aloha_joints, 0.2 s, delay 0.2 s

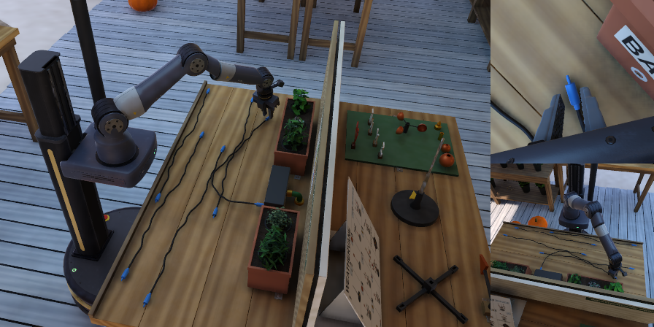R joints -38 68 43 7 56 -29, 582 441 31, 11 23 -97, 89 -45 0, 24. Torso joints 498. Base. Camera 781 -1210 1222, -13 73 -67, 98 20 3
[-0.665, 1.191, 0.745, 0.131, 0.974, -0.503, 0.22, 0.498, 0.000, 0.000, 0.000]

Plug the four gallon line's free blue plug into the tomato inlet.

[-0.665, 1.225, 0.735, 0.135, 0.954, -0.517, 0.22, 0.498, 0.000, 0.000, 0.000]
